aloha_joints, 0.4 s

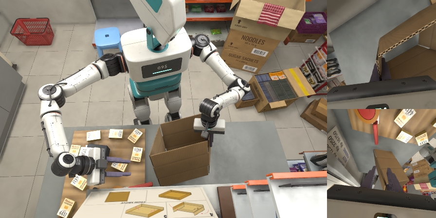R joints 117 57 -114 71 146 -78 108, 547 -275 290, 12 69 -72, -98 17 0, 40. L joints 80 22 -59 95 61 -116 32, 534 125 228, 30 11 -95, -43 -87 -24, 3. Torso joints 354. Base. Camera 733 -180 1124, -44 14 -89, 29 96 1
[1.390, 0.378, -1.028, 1.663, 1.064, -2.019, 0.554, 0.02, 2.037, 0.990, -1.996, 1.230, 2.542, -1.364, 1.882, 0.31, 0.354, 0.000, 0.000, 0.000]

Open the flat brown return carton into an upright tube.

[1.505, 0.318, -1.173, 1.277, 1.371, -1.965, 0.478, 0.00, 2.035, 0.991, -1.996, 1.231, 2.542, -1.362, 1.881, 0.31, 0.354, 0.000, 0.000, 0.000]
